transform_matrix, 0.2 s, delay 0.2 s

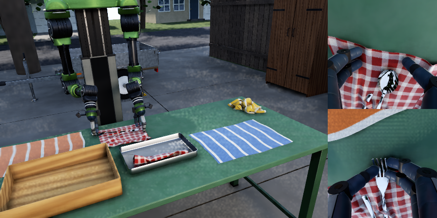R 467 -150 23, -1 0 -100, -98 20 1, 10, tips 0 -14 144, 12 15 146, -12 11 146. L 517 112 17, -1 0 -100, 100 7 -1, 66, tips 0 42 146, 12 -41 147, -12 -41 147. Base. Camera 1791 -231 673, -86 33 -39, 38 92 -5
right matrix: -0.198 -0.980 -0.006 0.467 -0.980 0.198 0.000 -0.150 0.001 0.006 -1.000 0.023; gripper: 0.010; thumb: 0.000 -0.014 0.144; index: 0.012 0.015 0.146; middle: -0.012 0.011 0.146
left matrix: -0.074 0.997 -0.006 0.517 0.997 0.074 -0.001 0.112 0.000 -0.006 -1.000 0.017; gripper: 0.066; thumb: 0.000 0.042 0.146; index: 0.012 -0.041 0.147; middle: -0.012 -0.041 0.147
base: 0.000 0.000 0.000

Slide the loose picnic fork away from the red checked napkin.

right matrix: -0.199 -0.980 -0.007 0.463 -0.980 0.199 -0.001 -0.167 0.002 0.007 -1.000 0.022; gripper: 0.000; thumb: 0.000 -0.010 0.142; index: 0.012 0.012 0.144; middle: -0.012 0.007 0.144
left matrix: -0.074 0.997 -0.013 0.516 0.997 0.074 -0.002 0.113 -0.001 -0.013 -1.000 0.013; gripper: 0.067; index: 0.012 -0.041 0.146
